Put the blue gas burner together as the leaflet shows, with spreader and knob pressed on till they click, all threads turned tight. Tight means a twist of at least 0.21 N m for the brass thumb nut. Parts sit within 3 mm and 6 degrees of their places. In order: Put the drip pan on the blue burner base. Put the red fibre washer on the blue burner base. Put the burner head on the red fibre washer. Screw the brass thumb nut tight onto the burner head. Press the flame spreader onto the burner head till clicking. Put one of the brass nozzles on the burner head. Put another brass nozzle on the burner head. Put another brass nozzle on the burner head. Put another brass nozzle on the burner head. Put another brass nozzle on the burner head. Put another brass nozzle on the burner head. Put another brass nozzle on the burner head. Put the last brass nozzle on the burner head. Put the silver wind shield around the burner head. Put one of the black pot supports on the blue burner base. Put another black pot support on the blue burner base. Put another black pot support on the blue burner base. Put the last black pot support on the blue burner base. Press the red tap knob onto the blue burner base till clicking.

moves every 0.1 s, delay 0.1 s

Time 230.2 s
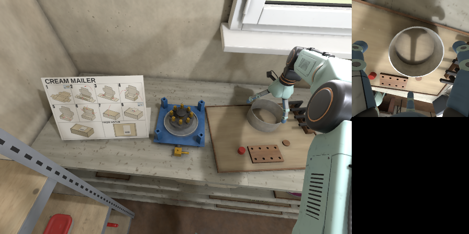C554 R612650374500600500597500475142t500404638i583548638m417548638e582563296

R510507502500500500500
R506508501
R503508500
R501506500
R500505500
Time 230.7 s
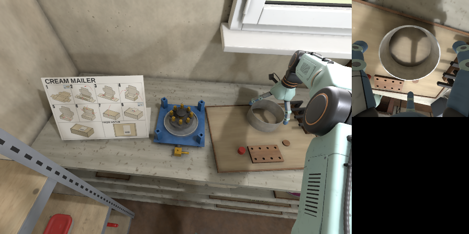C554 R615653374500600500597500475142t500404638i583548638m417548638e584567297

hold
hold
R500500501
hold
hold
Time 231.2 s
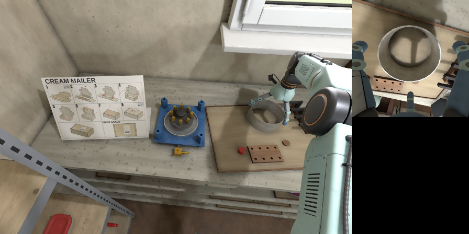C554 R615654374500600500597500475142t500404638i583548638m417548638e584568297

hold
R499503500
R499507501
R499512501499500500500
R499515500
R499514500
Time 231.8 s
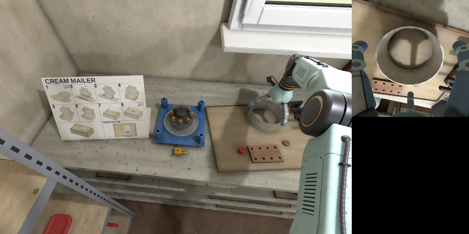C554 R614659375500600499597500475142t500404638i583548638m417548638e584571298

R500510500t500504503i497498503m503498503
R500508500t500506503i495497503m505497503
R500505500t500504502i497499502m503498502
R500502500t500506503i493496504m507496504
Rt500503502i498499502m502499502
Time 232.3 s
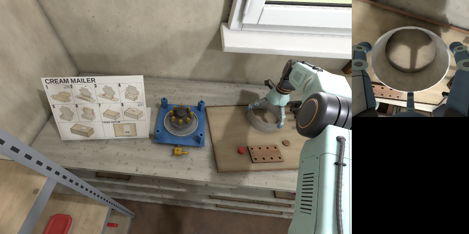C554 R614663375500600499597500475142t500409641i579546641m421546640e584573299

Ri498499502m502499502
Rt500502502i498499502m501499502
Rt500503502i497498503m503498503
Rt500503502i496497503m504497503
Rt500500499i498499501m502498501
Rt500506502i490494504m510494504
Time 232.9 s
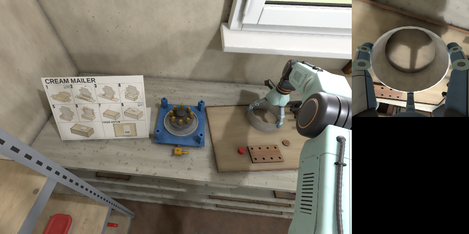C554 R614663375500600499597499475142t500413643i575543644m424543644e584573299

Rt500513505i481489507m519489507
Rt500518506i475486507m525486507
Rt500518506
Ri478488506
Rt500517505m523487507
hold
R500500500
R500493500
R498484500
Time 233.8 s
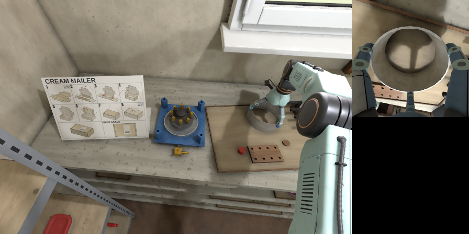C554 R614662375500600499597500475142t500415644i573541645m427542644e584573299

R490472500
R480464498
R465461497
R452463496
R444468495i478489507m523485507
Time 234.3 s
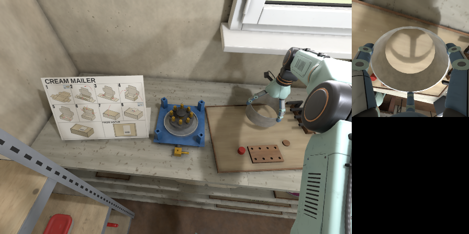C554 R606648374500600500597499475142t500415644i573541645m427543644e579560296

R441473494
R439478494
R437481494
R436484494
R436485494
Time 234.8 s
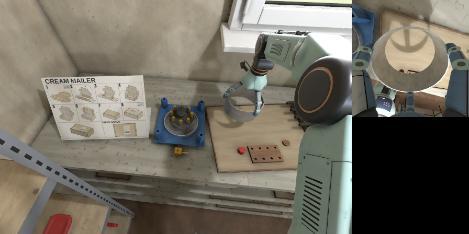C554 R573634371501600500597499475142t500415644i573541645m427542644e562544291

R437487494
R437489494
R436490493500500501500
R436492493
R436496493i478490506
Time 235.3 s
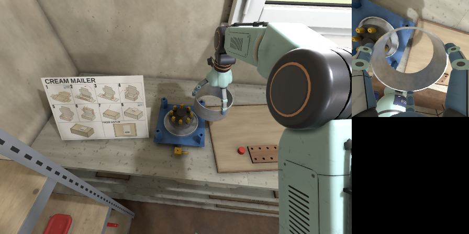C554 R538628368501600500597499475142t500416645i573541645m426542644e546538287

R437502494
R451518495
R468533497
R485540498
R496537500
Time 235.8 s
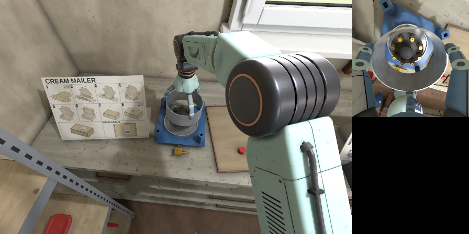C554 R509635365501600499597499475142t500416645i572541645m426542644e533542289

R501526500
R501517500
R500508499
hold
Rt500517505i478491506m523485507
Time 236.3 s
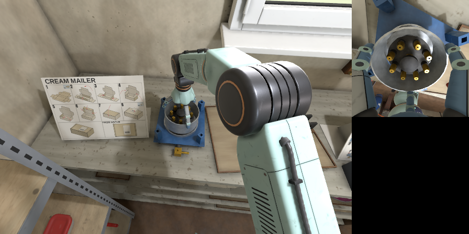C554 R508648365500600499597500475142t500416645i572541645m426542644e532547292

hold
hold
R500500501501500499500
R499501501502500497500
R498503500
R499504500
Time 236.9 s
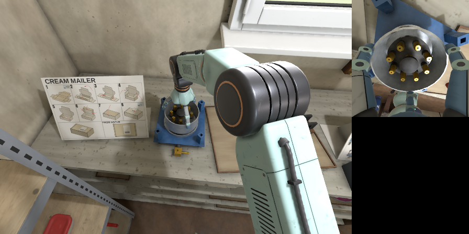C554 R508649366503600501597498475142t500416645i572542645m426542644e531547292

R500504500500500499500
R501504500
R500504500
R500504500
R500504500t499517505i479491506m525485508
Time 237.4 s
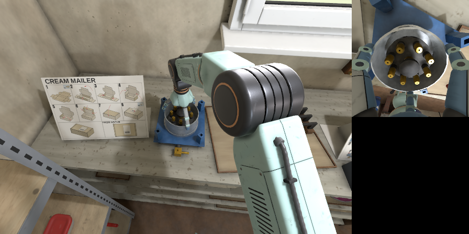C554 R508652366504600501597497475142t500416645i572542645m426542644e530549293

R500505500
R500505499
R500504499
R500504500
R500504500
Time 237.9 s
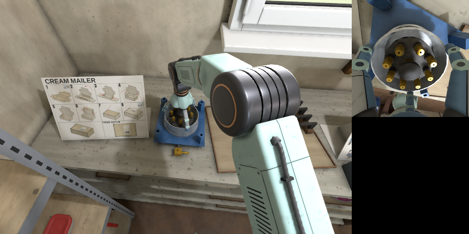C554 R508654365504600501597497475142t500416645i572542645m426542644e530550293

R501504500
hold
R500499500
hold
hold
R500500500
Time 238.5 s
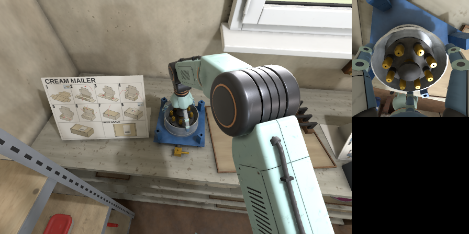C554 R508654366503600501597497475142t500416645i572542645m425542644e530550293

Rt499516505i481490506m526486508
Rt499516505
R500501500t499510503i488494504m515492506
Rt500502501i498499501m502498501
Rt500498500i501501500m498500499
Rt500496499i502502499m496501498
Rt500492495i507504496m493503495
Rt500492494i508505494m491505493
Rt500495496i505503496m495504495
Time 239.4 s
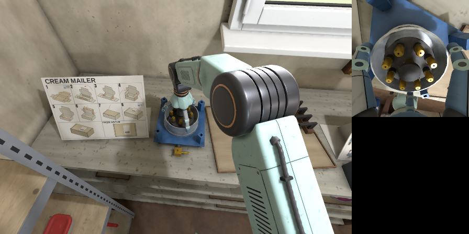C554 R508654366504600501597497475142t500408641i579546642m419546640e530550294

Rt500499499m501501500
Rt500501501i499499500m504499503
Ri499499501
R500498500t500501501
R500495500m501499501
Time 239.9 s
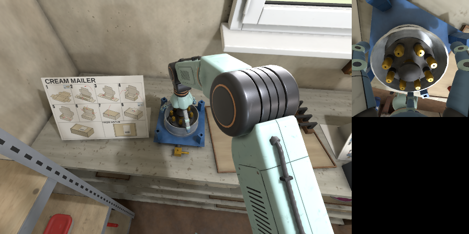C554 R508654366504600501597497475142t500407640i580546640m420547640e530550293

R500491500
R500487500
R503485500500499500500t500509506i492495506m508495506
R512485499500497500500t500512506i489494506m510494506
R521487499500495500500t500511505i489494505m511494505
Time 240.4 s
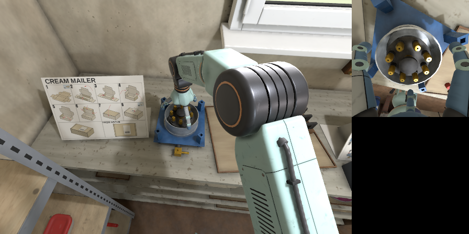C554 R509648366503600502597497477142t500412643i577544643m423544643e531548292

R529490499500493500500t500509502i489494502m511494502
R535493499499491499500i488493501m512493501
R538495499499489499500t500504500i490494500m510494500
R539496499500488499500t500504500i490494500m510494500
R539497498500488499500t500509500i490494500m510494500
